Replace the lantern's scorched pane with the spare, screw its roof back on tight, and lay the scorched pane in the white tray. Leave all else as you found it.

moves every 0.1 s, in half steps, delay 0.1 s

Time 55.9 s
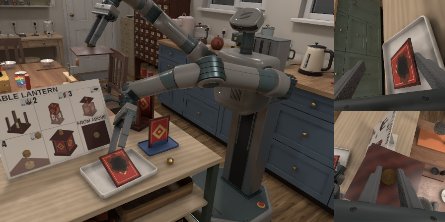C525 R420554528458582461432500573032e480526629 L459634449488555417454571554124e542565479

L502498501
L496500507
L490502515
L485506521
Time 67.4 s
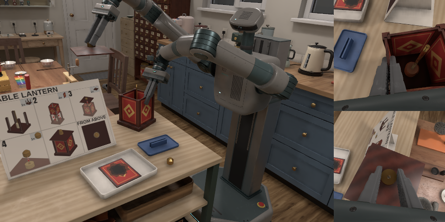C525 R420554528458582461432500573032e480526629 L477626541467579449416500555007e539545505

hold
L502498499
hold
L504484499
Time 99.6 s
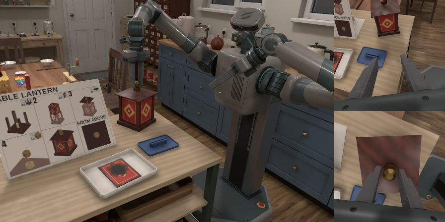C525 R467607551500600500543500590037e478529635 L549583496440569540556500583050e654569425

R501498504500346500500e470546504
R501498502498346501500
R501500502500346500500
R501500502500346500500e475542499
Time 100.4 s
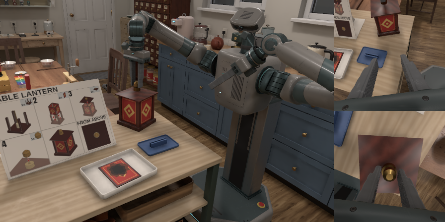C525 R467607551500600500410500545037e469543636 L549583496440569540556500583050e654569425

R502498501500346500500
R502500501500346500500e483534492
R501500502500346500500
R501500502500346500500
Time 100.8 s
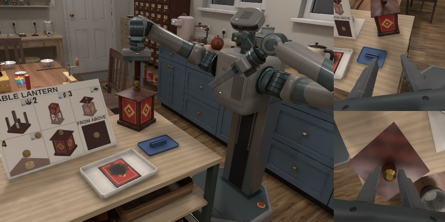C525 R467607551500600500407500464037e467548635 L549583496440569540556500583050e654569425

R501500504500346500500e485536492
R501498504502346499500
R501498502500346500500e489528491
R501498502500346500500
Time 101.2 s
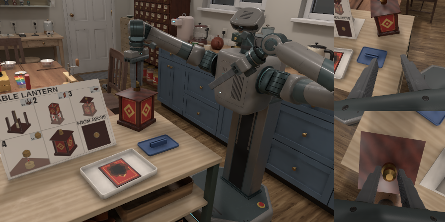C525 R467607551500600500464500407037e465553635 L549583496440569540556500583050e654569425

R502498501500346500500
R501500504500346500500e488532489
R501500502500346500500
R501500502500346500500e492524488
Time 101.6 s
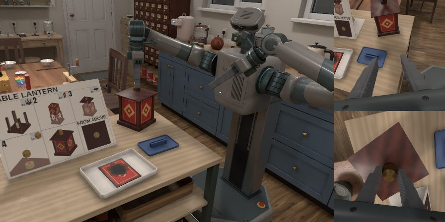C525 R467607551500600500544500410037e463558634 L549583496440569540556500583050e654569425

R502498501500352500500
R502498501501392502500
R501498502501444502484
R501498502500520500500
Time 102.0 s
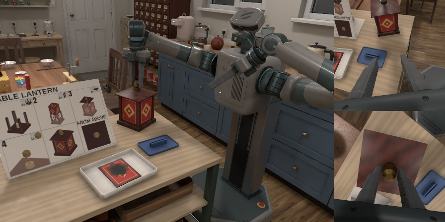C525 R467607551500600500593500462034e462561633 L549583496440569540556500583050e654569425

R502498501500582500500
R502498501500626500500e507476502
R502498501500646500500
R502498501500652500490
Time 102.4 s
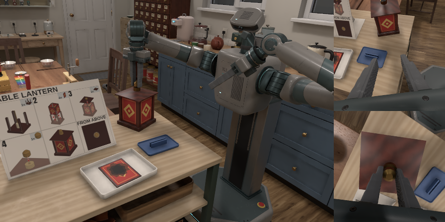C525 R467607551500600500571500430027e463558634 L549583496440569540556500583050e654569425

R502498501500654500500e510472505
R502498501500654500500
R502498501500654500500e511468503
R502498501500654500500
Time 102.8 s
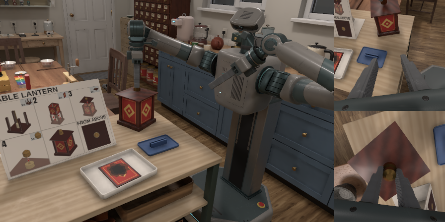C525 R467607551500600500486500401027e465554635 L549583496440569540556500583050e654569425

R502498501500654500500e513468502
R502498501500654500500
R502498501500654500500
R502498501500654500500e515466500
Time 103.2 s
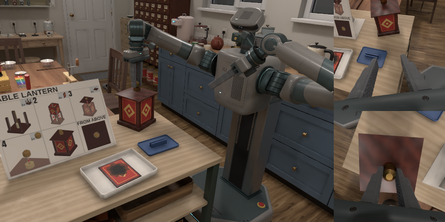C525 R467607551500600500424500435027e467549635 L549583496440569540556500583050e654569425

R502498501500654500500
R502498501500654500500
R502498501500656500500e516464499
R502498501500656500500
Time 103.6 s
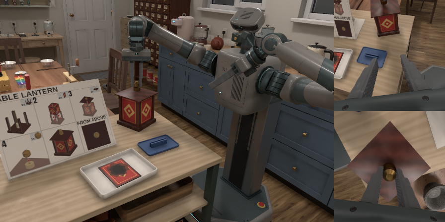C525 R467607551500600500403500523027e469544636 L549583496440569540556500583050e654569425

R502498501500654500500
R502498501500654500500e522460496
R502498501500654500500
R502498501500654500500
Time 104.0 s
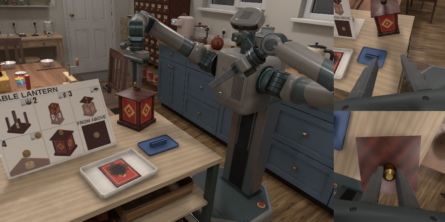C525 R467607551500600500442500582027e472538636 L549583496440569540556500583050e654569425

R501498502500654500500e525458493
R501498502500654500500
R501498502500654500500
R501498502500656500500
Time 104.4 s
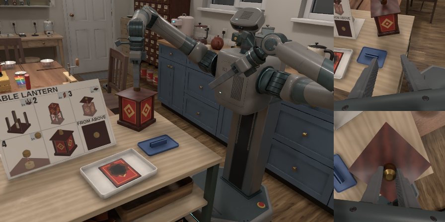C525 R467607551500600500522500598027e476531635 L549583496440569540556500583050e654569425

R502498501500656500500e535450484
R502498501500654500500
R501498502500646500500
R501498502500608500500
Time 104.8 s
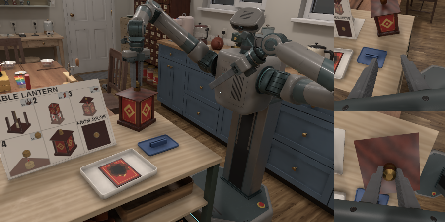C525 R467607551500600500587500550027e482523634 L549583496440569540556500583050e654569425

R501498502500564500500
hold
hold
hold
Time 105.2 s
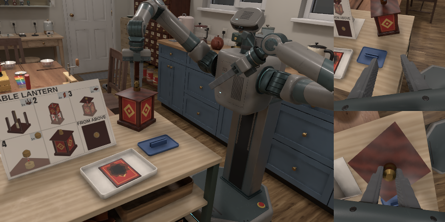C525 R467607551500600500599500515027e484521633 L549583496440569540556500583050e654569425

hold
R502498501500454500510
R502498501500408500500
R501498502500368500500
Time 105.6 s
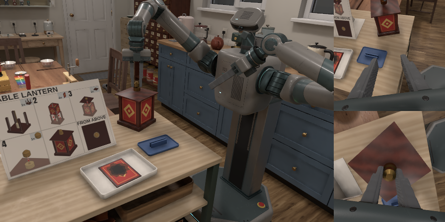C525 R467607551500600500597500524037e482523633 L549583496440569540556500583050e654569425

R499500504500352500500e464548506
R499500504500348500500
R501500504500346500500
R501498502501346502500
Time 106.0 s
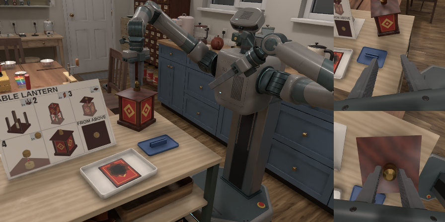C525 R467607551500600500553500585037e477530635 L549583496440569540556500583050e654569425

R502500501500346500500e471546502
R501498502500346500500
R501498502500346500500
R501498502500346500500e475542501
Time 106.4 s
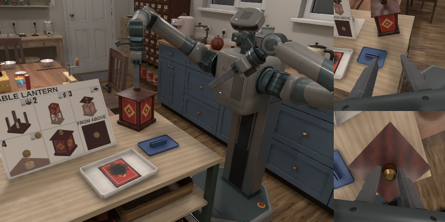C525 R467607551500600500473500596037e473537636 L549583496440569540556500583050e654569425

R501500502500346500500
R502500501499346498500
R501500504500346500500e480538497
R501498504500346500500
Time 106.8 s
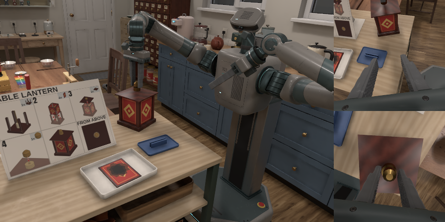C525 R467607551500600500406500535037e469544636 L549583496440569540556500583050e654569425

R501498502500346500500
R502498501500346500500e484534494
R502500501499346498500
R501498502500346500500
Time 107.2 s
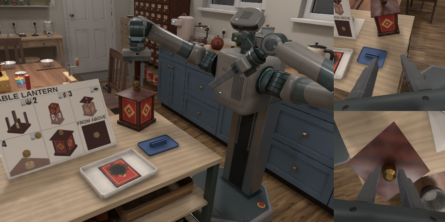C525 R467607551500600500411500454037e467549635 L549583496440569540556500583050e654569425

R501498502500346500500e488530493
R501498502500346500500
R501498502500346500500
R501500504502346499500e489530491
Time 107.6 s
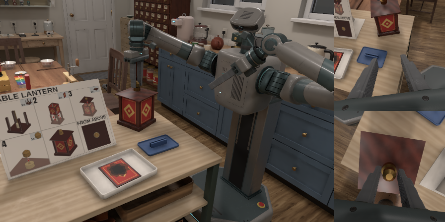C525 R467607551500600500474500404037e465554635 L549583496440569540556500583050e654569425

R501500502500346500500
R501500502500346500500
R502498501500346500500e490528488
R502498501500346500500
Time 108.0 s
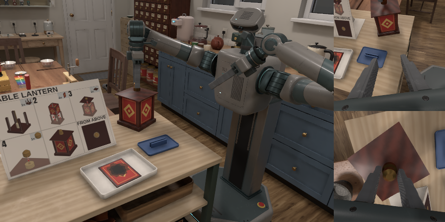C525 R467607551500600500544500410037e463559634 L549583496440569540556500583050e654569425

R502498501500352500500
R501500502500392500500
R501500504501444502484
R501500504501520502500e502492499
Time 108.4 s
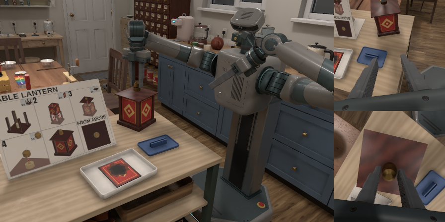C525 R467607551500600500593500462037e462562633 L549583496440569540556500583050e654569425

R503498503500582500500
R503498503500626500500
R503498503500646500500e509470504
R503498503500654500490
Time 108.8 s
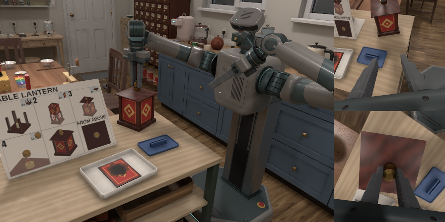C525 R467607551500600500564500423027e463559634 L549583496440569540556500583050e654569425

R502498501500656500500
R502498501500656500500e511470501
R502498501500656500500
R502498501500654500500
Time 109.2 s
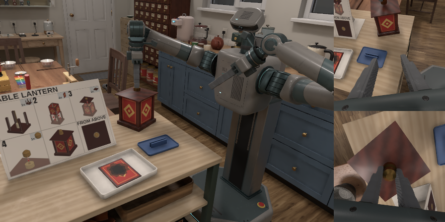C525 R467607551500600500486500401027e465554635 L549583496440569540556500583050e654569425

R502498501500654500500e511470503
R502498501500654500500
R502498501500654500500
R502498501500654500500e515466500
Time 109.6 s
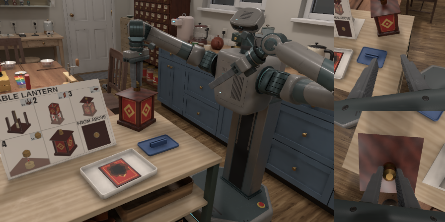C525 R467607551500600500424500435027e466550635 L549583496440569540556500583050e654569425

R502498501500654500500
R502498501500654500500
R502498501500656500500e516464499
R502498501500656500500
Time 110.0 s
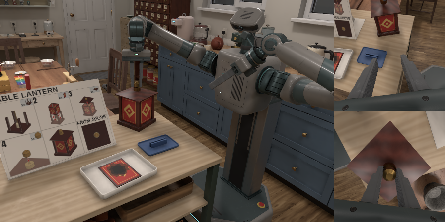C525 R467607551500600500403500523027e469545636 L549583496440569540556500583050e654569425

R502498501500654500500
R501498502500654500500e522460496
R501498502500654500500
R501498502500654500500
